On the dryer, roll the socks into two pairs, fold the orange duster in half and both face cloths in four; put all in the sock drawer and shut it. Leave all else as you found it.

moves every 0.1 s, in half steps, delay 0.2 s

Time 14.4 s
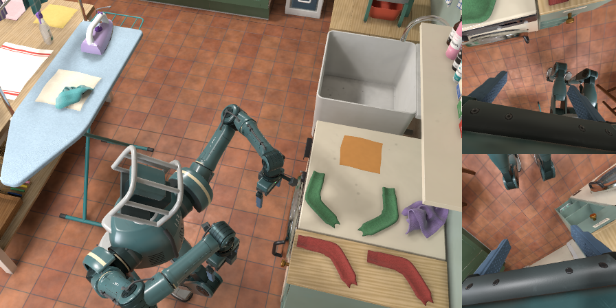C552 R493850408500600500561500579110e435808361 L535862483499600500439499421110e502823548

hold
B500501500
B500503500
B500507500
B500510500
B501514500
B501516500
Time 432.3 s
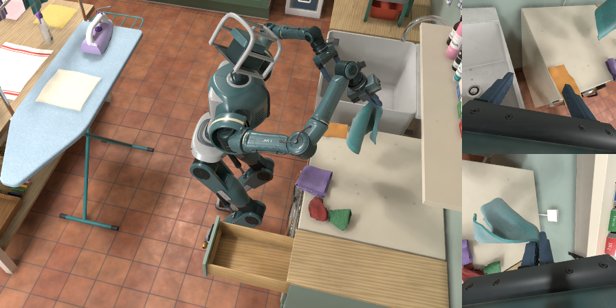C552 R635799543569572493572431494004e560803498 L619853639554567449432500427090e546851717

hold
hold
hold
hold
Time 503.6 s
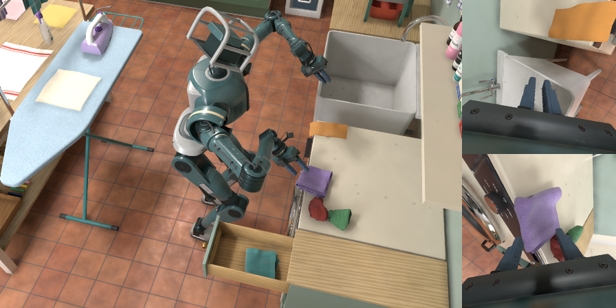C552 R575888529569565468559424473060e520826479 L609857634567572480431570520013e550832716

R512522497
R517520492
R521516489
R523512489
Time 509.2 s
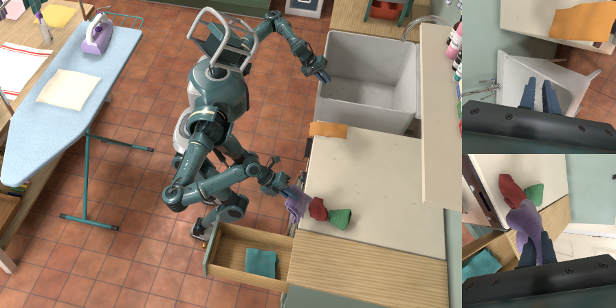C552 R557857473576561479559421483010e444852474 L609857634567572480431570520013e550832716

R451516443500496500500e462536535
R451522443e466532534
R451524445498498500500e470526532
R454524451498498502500e475522527
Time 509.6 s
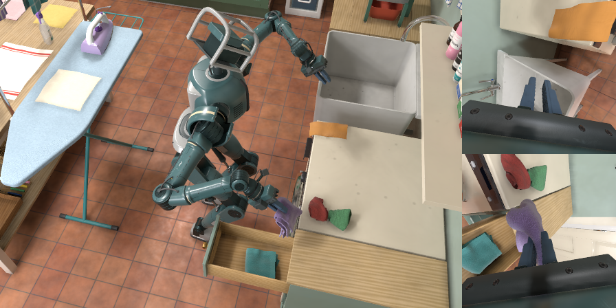C552 R546859461577561480559421484010e436860481 L609857634567572480431570520013e550832716

R459522457500496502500e480516522
R468518466e486514518
R477514477
R489506489
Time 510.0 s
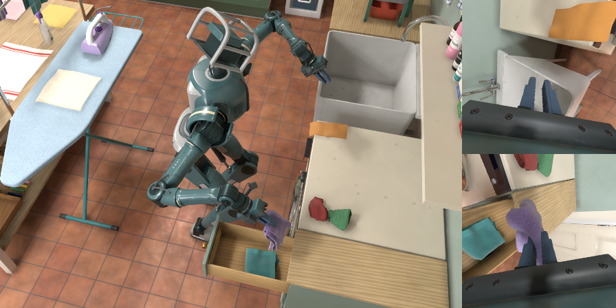C552 R537864451577562482560421485010e431864486 L609857634567572480431570520013e550833716

hold
hold
hold
hold
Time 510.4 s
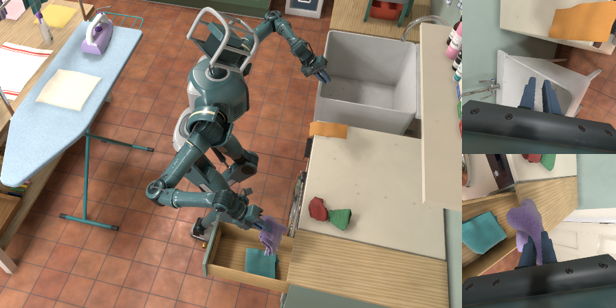C552 R535866449577562482560421486010e430864487 L609857634567572480431570520013e550833716

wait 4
R500508498e495494507 Le498492502
R500520496
R499534494
R499544494500498500500
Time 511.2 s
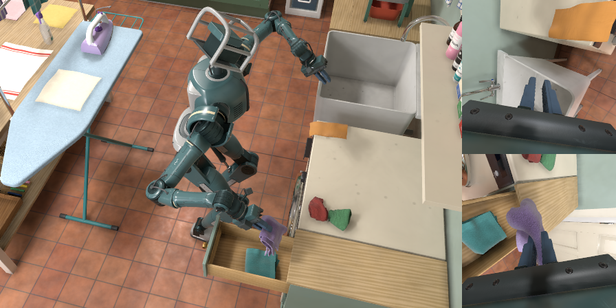C552 R535867448577562482560421486010e430863488 L609857634567572480431570520013e549831716

R499548494e495514513
R499552494e496516515
R503552494498500498500e497514512
R505552495e497512508
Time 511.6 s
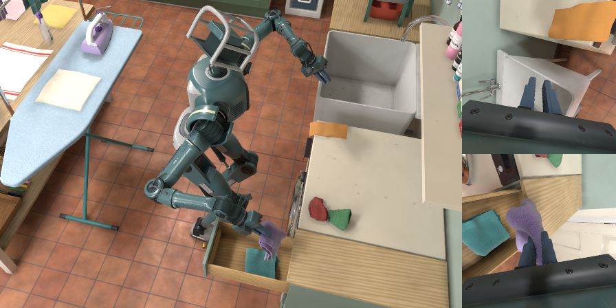C552 R535876447577562483560421486010e429866490 L609857634567572480431570520013e549831716

R508550497e501512506
R510548497500498498500e504512504
R514544496e506510501
R516542496500500498500
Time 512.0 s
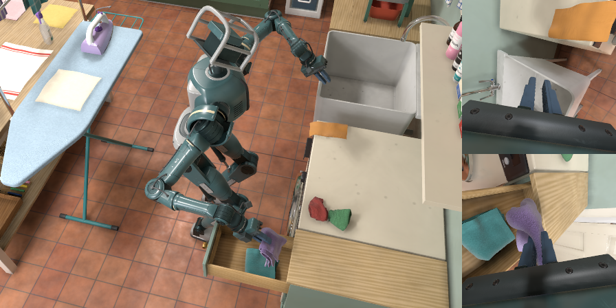C552 R536887446577561482559421487010e429868492 L609857634567572480431570520013e549831716

R520538496498500496500
R522538495498500496500
R522534495500500496500
R520530496500500496500e514514496
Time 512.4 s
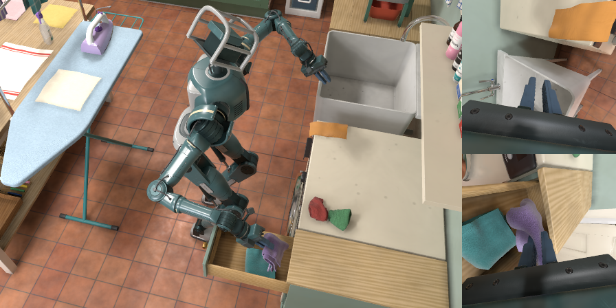C552 R540897445579559482558419487010e431870491 L609857634567572480431570520013e549831716

R512526499e510514501
R502526500e505512505
R496524502
R490520503
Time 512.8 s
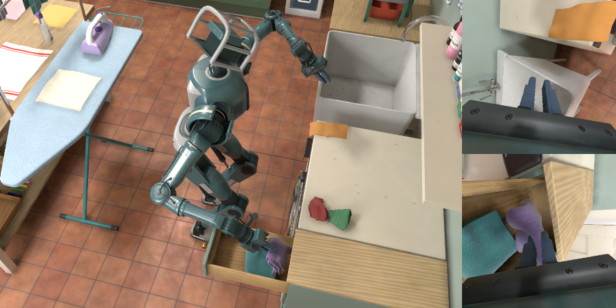C552 R543903444580558482556418487010e433872491 L609857634567572480431570520013e549831716

R486516504
R486514504
R484512504
R482510504e485492508
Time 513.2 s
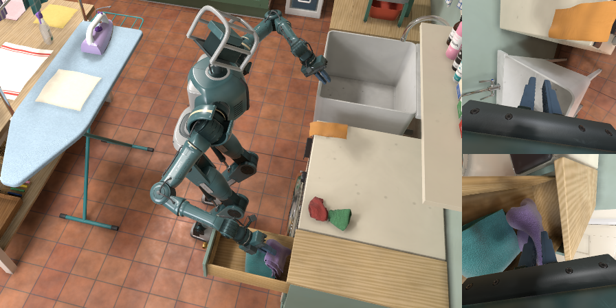C552 R541907445580558482556418487010e432873493 L609857634567572480431570520013e549831716

R480508504e483486506
R480506504e482484504
R484504504e484484504
R488502501e488484499
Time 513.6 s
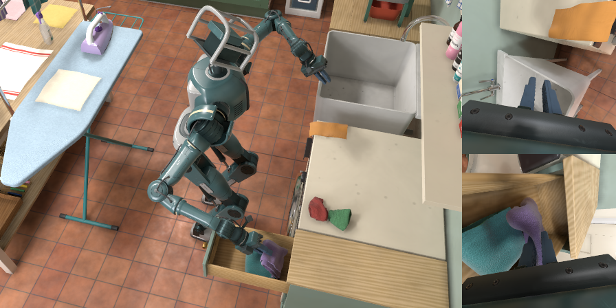C552 R537909445580558482556418487010e428871494 L609857634567572480431570520013e549831716

R494500501e494488499
hold
hold
hold
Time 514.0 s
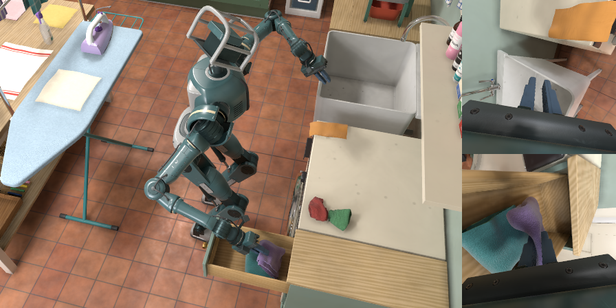C552 R535910446580557482556418487010e427868494 L609857634567572480431570520013e549831716

hold
hold
hold
hold
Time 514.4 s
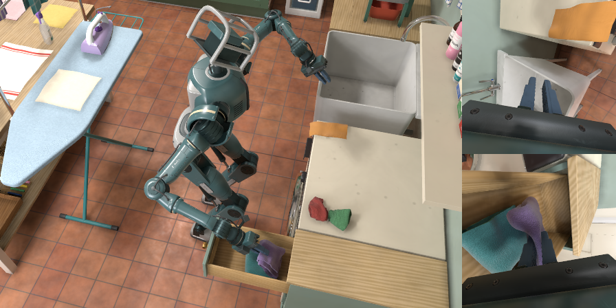C552 R535910446580558482556418487010e427868494 L609857634567572480431570520013e549831716

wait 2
R498500500
R496502502
R492502503
R490504503
R490504501e494492501
R490504501500500500500e494488499
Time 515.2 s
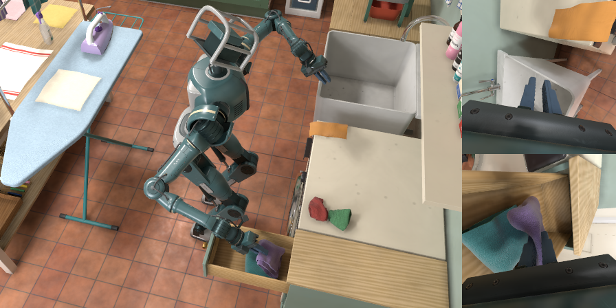C552 R534910446580558482556418487010e426868495 L609857634567572480431570520013e549831716

R490506501e494488499
R490506503e494492501
R490506503e494492501
R490504501500500502500
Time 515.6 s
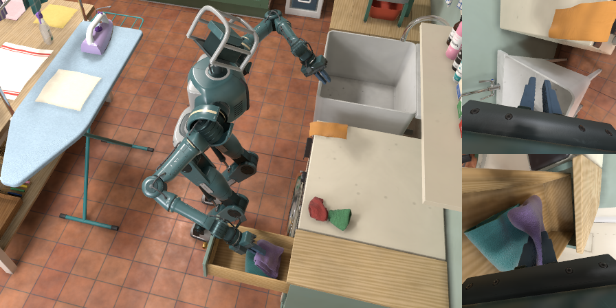C552 R532912447579558482556418487010e424866495 L609857634567572480431570520013e549831716

R490506501
R490508503e496492500
R490508503e496488498
R490506501500500502500
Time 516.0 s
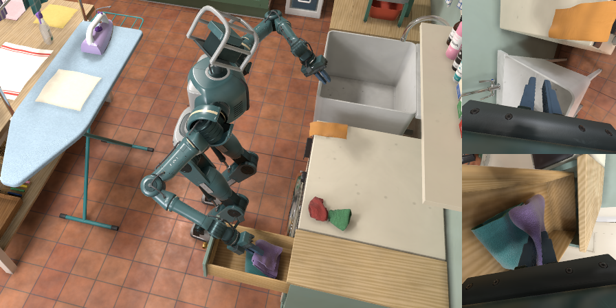C552 R530913447579559482557419487010e423864495 L609857634567572480431570520013e549831716

R490508501
R492508501500500502500e498492498
R492508501500500502500e498488496
R492508503500500504500e498492498
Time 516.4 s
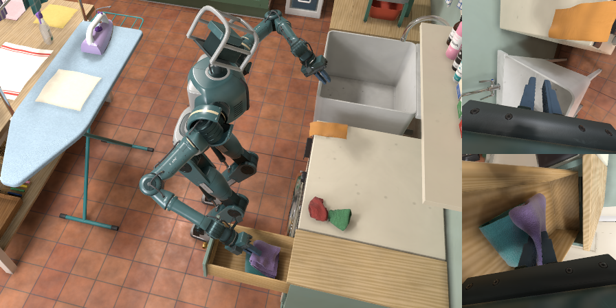C552 R528915447578560482558420486010e422862495 L609857634567572480431570520013e549831716

R490508503e498498502
R492508501500498502500
R492508501500498502500
R494506501500500502500
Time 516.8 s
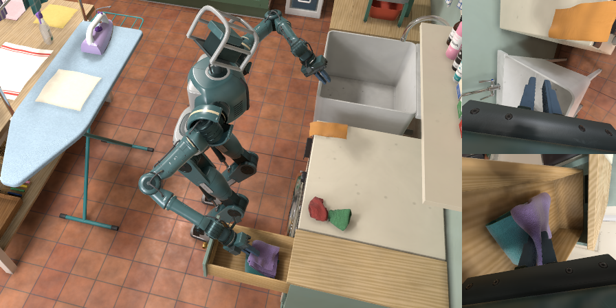C552 R526916448577561482560421486010e422861495 L609857634567572480431570520013e549831716

R496504500
hold
hold
R500500500500500500524
hold
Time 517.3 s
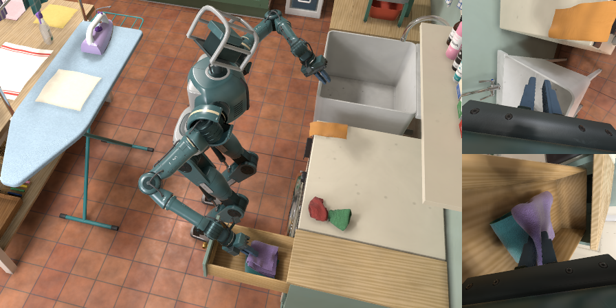C552 R525917448577562482560421486010e421861495 L609857634567572480431570520013e549831716

hold
hold
hold
hold
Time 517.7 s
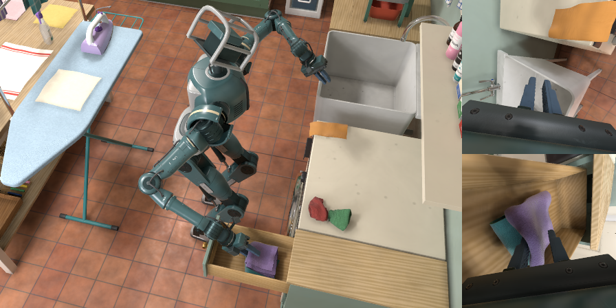C552 R525917448577562482560421486034e421861495 L609857634567572480431570520013e549831716

hold
R500500500500500502500
R502500500501500506500
R502498500503500508500
R500496500503500512500
R496492500504500514500
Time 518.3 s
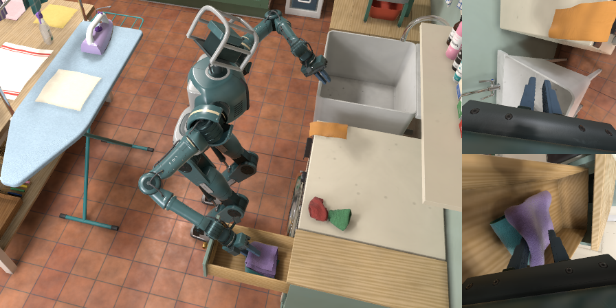C552 R525917448574565483563424485034e422859493 L609857634567572480431570520013e549831716

R492490501504500514500
R486488502504500516500
R480484504504500516500
R479482507502500514500
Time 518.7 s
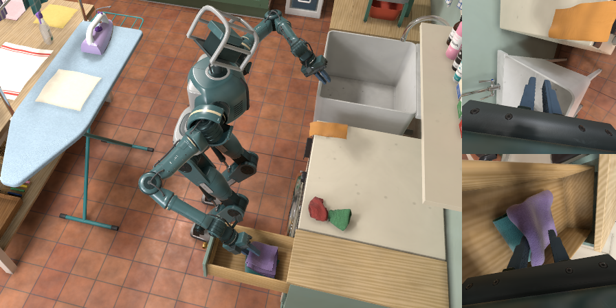C552 R524915448567573485571431483034e423854490 L609857634567572480431570520013e549831716

R478482505501500512500
R480480504503500512500e493492505
R484476504503500512500
R491470505503500510500
